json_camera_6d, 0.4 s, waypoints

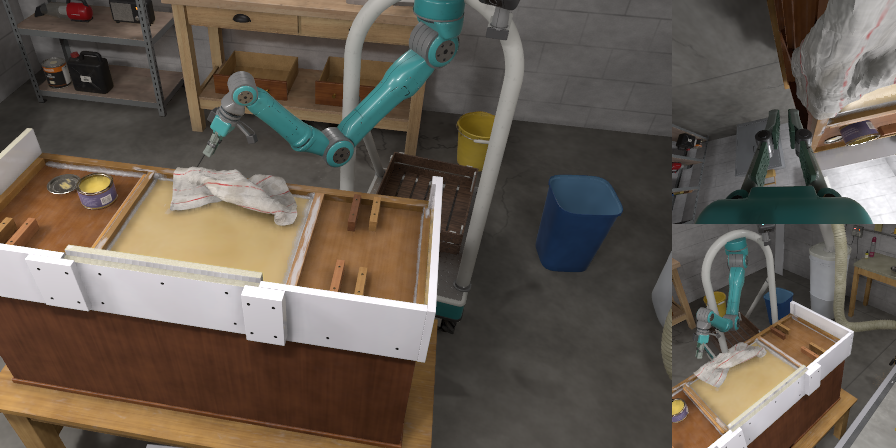R -375 -220 1710, -51 65 56, -27 50 -82, 11. Camera 2016, 2 -75 -66
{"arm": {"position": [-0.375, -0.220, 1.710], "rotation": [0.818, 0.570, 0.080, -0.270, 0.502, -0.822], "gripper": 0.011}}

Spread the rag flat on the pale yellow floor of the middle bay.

{"arm": {"position": [-0.368, -0.239, 1.683], "rotation": [0.722, 0.672, -0.166, -0.431, 0.249, -0.867], "gripper": 0.009}}
